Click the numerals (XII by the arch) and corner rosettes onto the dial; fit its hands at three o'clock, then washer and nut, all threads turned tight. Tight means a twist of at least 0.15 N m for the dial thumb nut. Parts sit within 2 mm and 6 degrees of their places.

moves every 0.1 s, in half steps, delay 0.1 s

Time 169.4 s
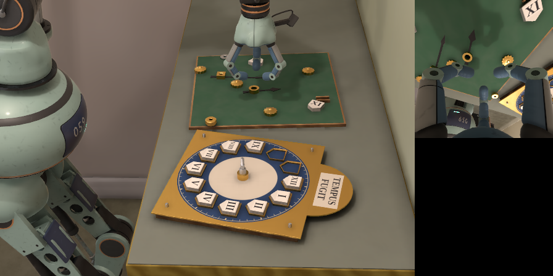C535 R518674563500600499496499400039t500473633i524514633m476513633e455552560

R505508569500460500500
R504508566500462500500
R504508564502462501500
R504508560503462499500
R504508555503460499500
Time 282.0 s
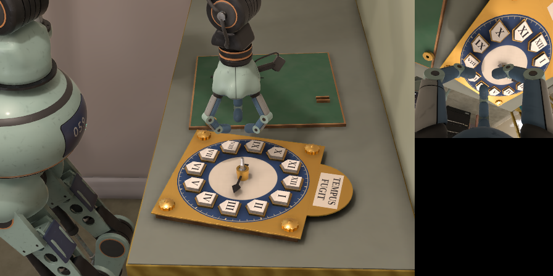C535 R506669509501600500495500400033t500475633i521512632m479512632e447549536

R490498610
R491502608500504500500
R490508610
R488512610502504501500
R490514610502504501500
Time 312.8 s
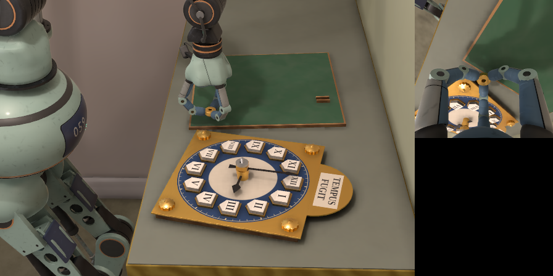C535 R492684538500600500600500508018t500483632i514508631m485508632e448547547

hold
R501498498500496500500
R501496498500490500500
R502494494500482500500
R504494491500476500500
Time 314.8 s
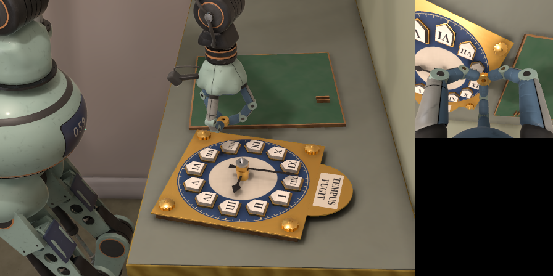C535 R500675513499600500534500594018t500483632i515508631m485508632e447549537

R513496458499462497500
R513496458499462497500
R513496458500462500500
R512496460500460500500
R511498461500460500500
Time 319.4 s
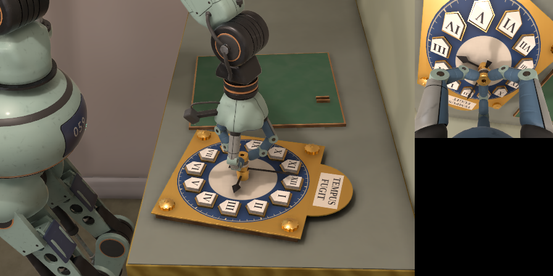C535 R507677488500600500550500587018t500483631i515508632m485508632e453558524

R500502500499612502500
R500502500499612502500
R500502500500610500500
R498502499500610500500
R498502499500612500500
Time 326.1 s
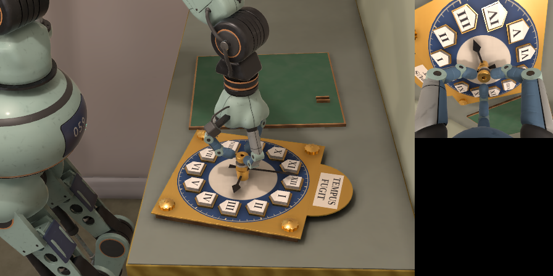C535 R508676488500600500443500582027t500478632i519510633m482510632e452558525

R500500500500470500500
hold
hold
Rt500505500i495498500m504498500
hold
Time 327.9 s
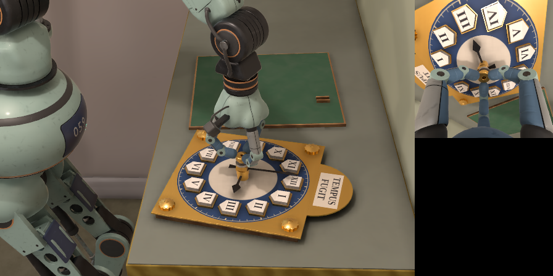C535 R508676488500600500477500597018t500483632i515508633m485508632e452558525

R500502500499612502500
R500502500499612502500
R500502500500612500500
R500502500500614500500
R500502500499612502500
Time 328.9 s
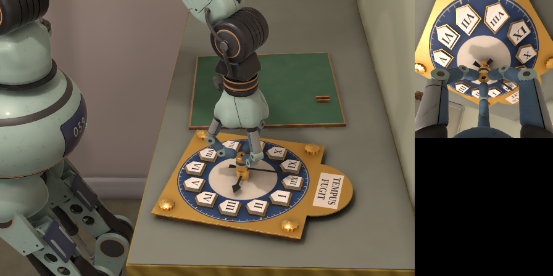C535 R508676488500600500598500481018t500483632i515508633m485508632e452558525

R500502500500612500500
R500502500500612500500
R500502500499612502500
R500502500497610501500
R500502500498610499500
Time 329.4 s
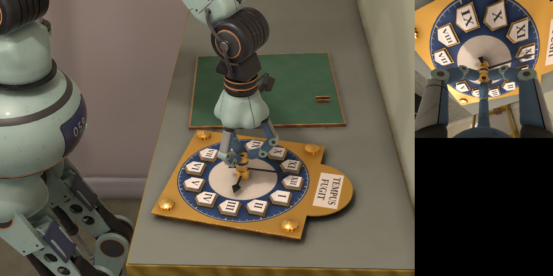C535 R507676488500600500523500403018t500483632i515508632m485508632e452558525

R500502500500612500500
R500502500499612502500
R500502500499612502500
R500502500500612500500
R500502500498612499500
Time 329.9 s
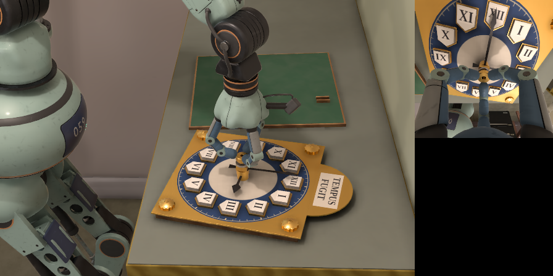C535 R507676488500600500427500431018t500483632i515508632m485508632e452558524

R500502500497612501500
R502502501499612502500
R500502500500608500500
R500502500500590500500
R500502500499570502500
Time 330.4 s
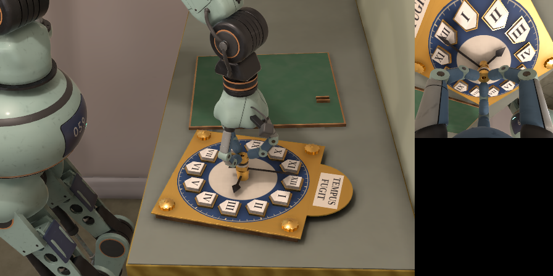C535 R507676488500600500403500523018t500483632i515508633m485508632e452558525

R500502500499538502500
R500502500500514500500
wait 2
Rt500501500i498499499m502498499
Rt500501500i499500500m501500500
Rt500498500i502501500m498501500
Rt500496500i504502500m496502500
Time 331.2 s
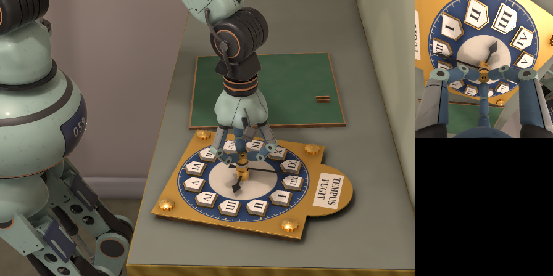C535 R507676488500600500408500539019t500483632i515508633m485508632e452558525

Rt500496500
Ri503502500
hold
Rm499501500
R500500500500486500500
R500500500500460500500
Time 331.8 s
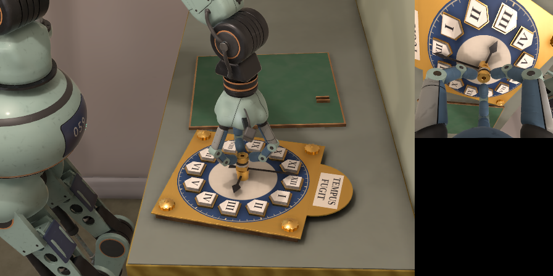C535 R507676488500600500407500538027t500479632i519511633m481511632e452558525

R500500500500432500500
R500500500501408498500
R500500500501394498500
R500500500500390500500
R500500500500388500500
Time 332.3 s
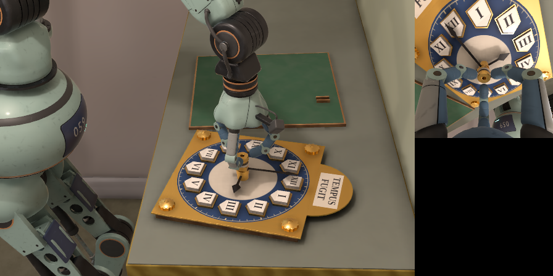C535 R507676488500600500404500473028t500479632i519511633m481511632e452558525

R500500500502388501500t500499501
R500500500503388499500
R501500498501388498500
R501500498501390498500
R500500500500390500500
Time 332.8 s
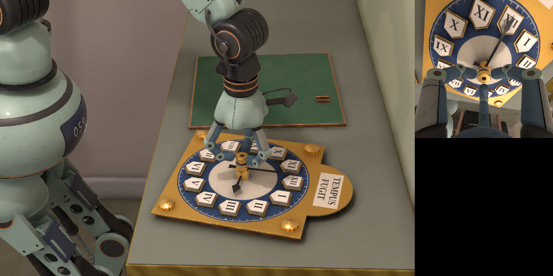C535 R508676488500600500486500401028t500478633i519511633m481511632e452558524

R500500500500388500500
R500500500500390500500
R500500500503390499500
R500500500503388499500
R500500500500390500500
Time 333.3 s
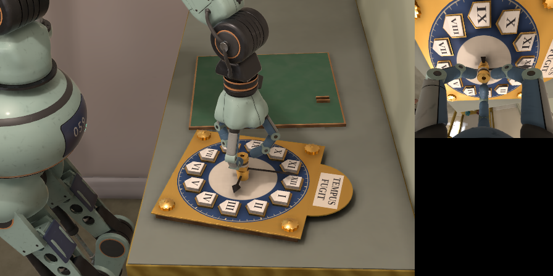C535 R508676488500600500578500437028t500478633i519511633m481511632e452558524

R500500500500386500500
R500500500500388500500
R500500500501388498500
R500500500501388498500
R500500500500388500500
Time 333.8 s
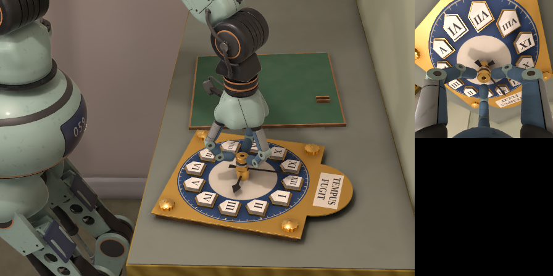C535 R508676488500600500593500536028t500478633i519511633m481511632e452558524

R500500500500388500500
R500500500500390500500
R500500500500390500500
R500500500500388500500
R500500500503388499500
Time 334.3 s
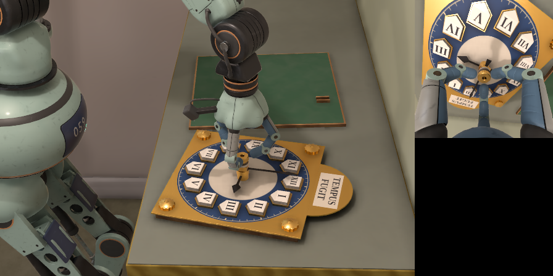C535 R508676488500600500516500599028t500478633i519511633m481511632e452558525

R500500500503386499500
R500500500500398500500
R500500500500418500500
R500500500501448498500
R500500500501476498500
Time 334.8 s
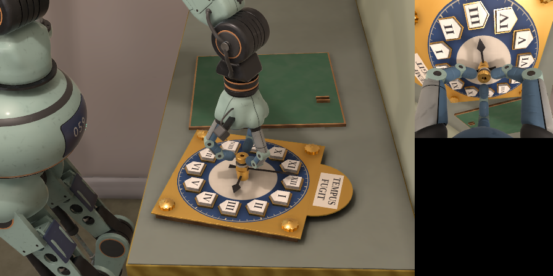C535 R508676488500600500433500574028t500478633i519511633m481511632e452558524

hold
hold
Rt500505500i496498500m504498500
hold
Rt500505500i496498500m504498500
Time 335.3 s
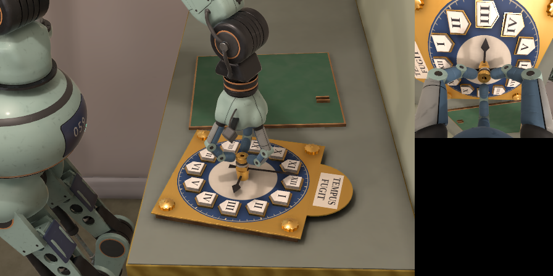C535 R508676488500600500429500570024t500480633i518510633m483510632e452558524

Rt500504500i496497500m504497500
Rt500499500i499500500m504497500
Rt500500498i498499498m502499498
Rt500503497i495497496m504498496
R500502500t500503498
Rm503498498
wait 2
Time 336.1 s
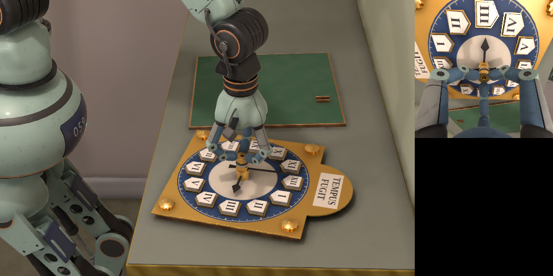C535 R508676488500600500429500570018t500483632i515509632m486508632e452558524

R500502500499528502500
R500502500499558502500
R500502500500582500500
R500502500500600500500
R500502500499610502500
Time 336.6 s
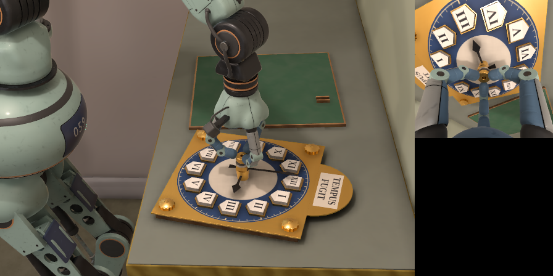C535 R508676488500600500478500598018t500483632i515509632m485508632e452558524

R500502500499612502500
R500502500500612500500
R500502500500612500500
R500502500499612502500
R500502500499612502500
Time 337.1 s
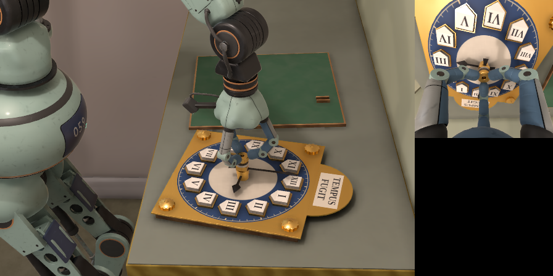C535 R508676488500600500574500567018t500483632i515509632m485508632e452558524

R500502500499610502500
R500502500500610500500
R500502500500610500500
R500502500500610500500
R500502500499612502500
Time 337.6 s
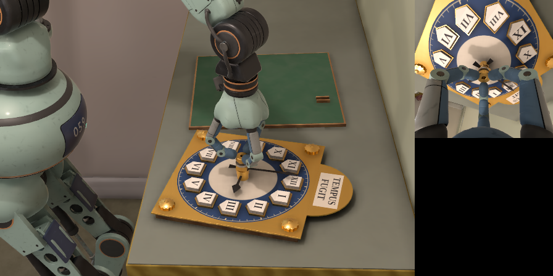C535 R508676488500600500596500471018t500483632i515509632m485508632e452558524

R500502500499612502500
R500502500500610500500
R500502500498612499500
R502502501499612502500
R502502501499612502500
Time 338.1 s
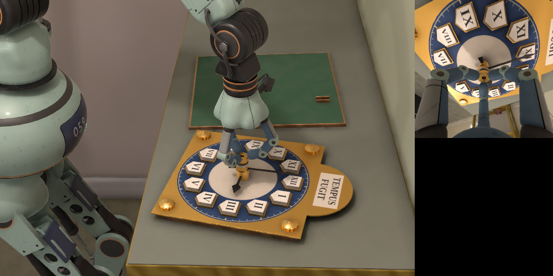C535 R507676488500600500522500402018t500483632i515509632m485508632e452558524

R500502500500612500500
R500502500498612499500
R500502500499612502500
R502502501499610502500
R502502501497612501500
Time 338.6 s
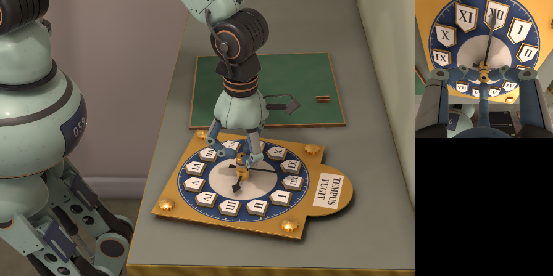C535 R507676488500600500434500425018t500483632i515509632m485508632e452558524

R500502500498610499500
R500502500500612500500
R500502500500608500500
R500502500499592502500
R500502500499570502500
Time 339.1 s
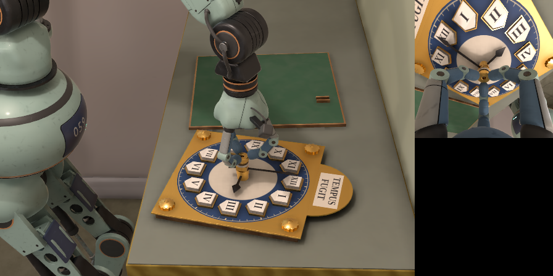C535 R507676488500600500403500524018t500483632i515509632m485508632e452558524

R500502500500540500500
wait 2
Ri497498499m503499499
Rt500501500i499499500m501500500
Rt500499500i501501500m499501500
Rt500496500i503502500m497502500
hold
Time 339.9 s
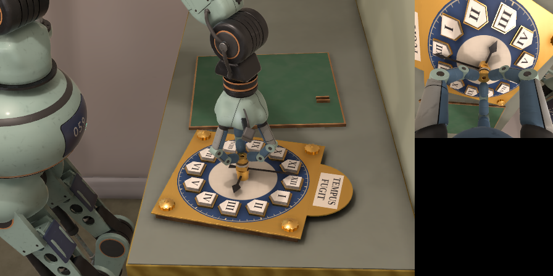C535 R507676488500600500409500541021t500481632i516509632m484509632e452558524

hold
Ri502501500m498501500
hold
R500500500500496500500t500499501m499501501
R500500500500474500500
R500500500500446500500
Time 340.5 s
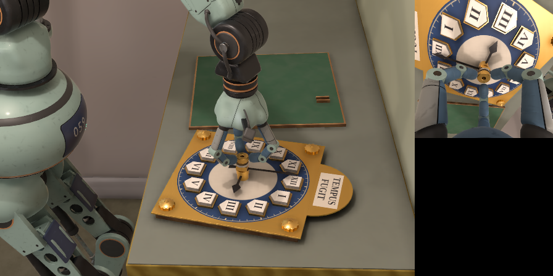C535 R507676488500600500407500537027t500478632i519511632m481511632e452558524

R502500501500418500500
R500500500500400500500i500500501
R500500500501390498500
R500500500501388498500
R500500500500388500500
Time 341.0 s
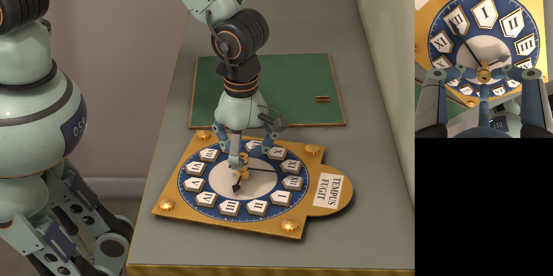C535 R508676488500600500411500455028t500478633i519511633m481511633e452558525

R500500500500388500500
R500500500503390499500
R500500500503390499500
R501500498500390500500
R500500500500388500500
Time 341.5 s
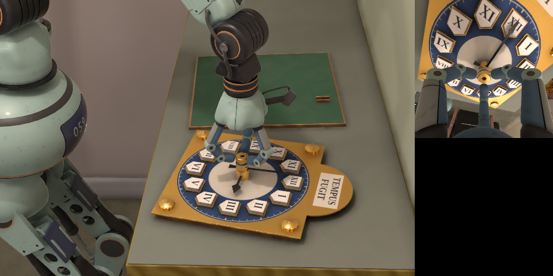C535 R508676488500600500494500400028t500478633i519511633m481511633e453558524

R500500500501386498500
R500500500501388498500
R500500500500390500500
R500500500500390500500
R500500500502390501500
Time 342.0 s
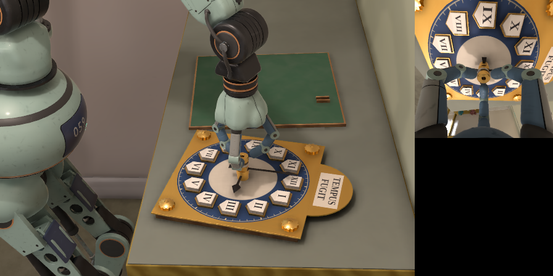C535 R508676488500600500578500437028t500478633i519511633m481511633e452558525

R500500500502390501500
R500500500500386500500
R500500500501386498500
R500500500501390498500
R500500500500388500500
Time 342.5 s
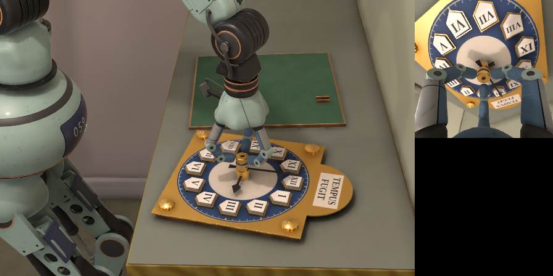C535 R508676488500600500589500545028t500478633i519511633m481511633e452558524

R500500500500386500500
R500500500500388500500
R500500500501390498500
R500500500503390499500
R500500500500388500500
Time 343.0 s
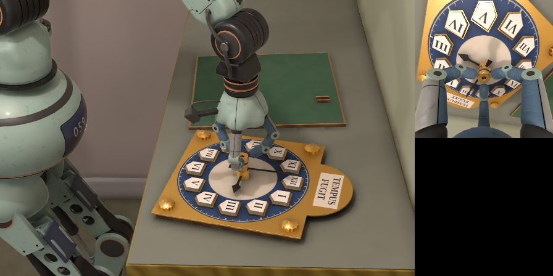C535 R508676488500600500506500600028t500478633i519511633m481511633e453558524

R500500500500390500500
R500500500500410500500
R500500500501430498500
R500500500501462498500
R500500500500486500500
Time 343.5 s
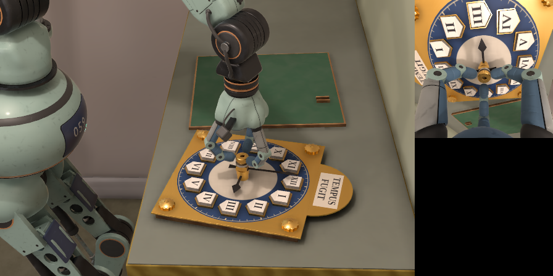C535 R508676488500600500431500572028t500478633i519511633m481511633e452558524

hold
R500500500t500505500i495497500m505497500
hold
Rt500505500i495497500m505497500
Rt500504500i499499500m505497500
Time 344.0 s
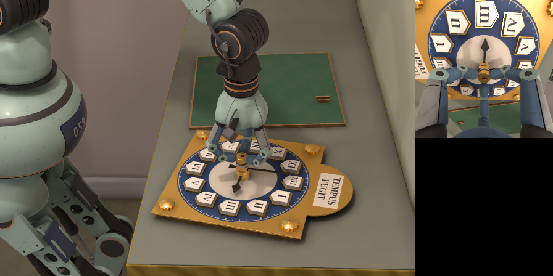C535 R508676488500600500429500570020t500482633i515509633m485509633e453558524

Rt500500499i498498498m502499498
Rt500501497i495497496m504497496
Rt500502497i494496496m505497496
Ri495497497m504498497
Rt500502499
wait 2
R500500500500526500500
R500500500500556500500
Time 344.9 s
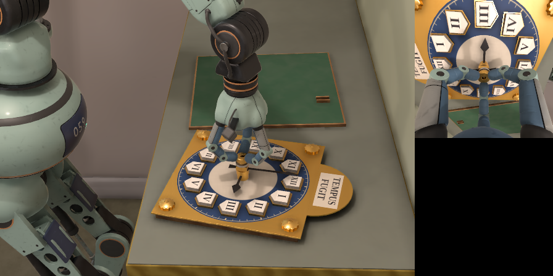C535 R507676488500600500435500576018t500483632i515508633m486508632e452558525

R501500498500582500500
R500500500499602502500
R500500500499610502500
R500502500500610500500
R500502500500612500500t500503499i494497497m505497497
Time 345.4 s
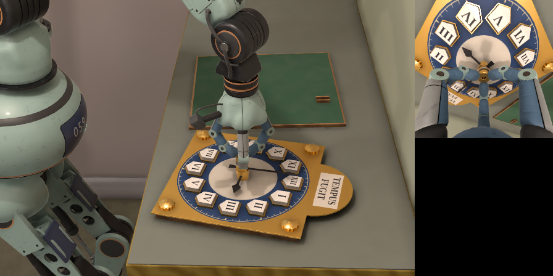C535 R508676488500600500520500598018t500483632i515508632m486508632e452558524

R500500500499610502500i493497496m506497497
R500500500499612502500t500504498m507497496
R500502500499612502500
R500502500500612500500
R500502500500610500500i493496495
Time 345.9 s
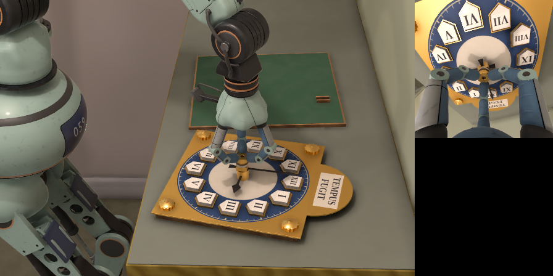C535 R508676488500600500595500532017t500483632i514508633m486508632e453558524

R500502500499612502500
R500502500499612502500
R500502500500612500500
R500502500500612500500
R500502500499612502500
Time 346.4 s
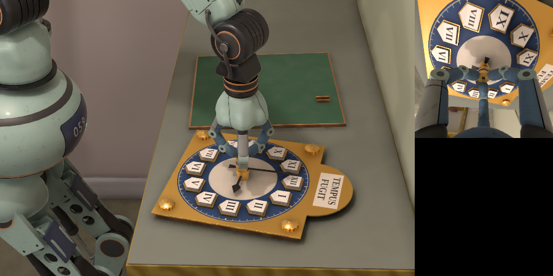C535 R508676488500600500575500434017t500483632i514508632m486508632e453558524

R500502500499612502500
R500502500498612499500
R500502500498612499500
R502502501499610502500
R502500501499610502500
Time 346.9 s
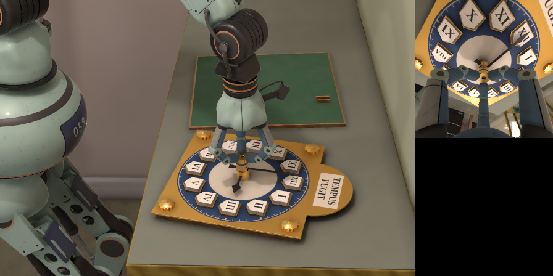C535 R507676488500600500481500402017t500483632i514508632m485508632e453558524

R502500501500612500500
R500502500500612500500
R500502500499612502500
R502502501497612501500
R502502501497612501500
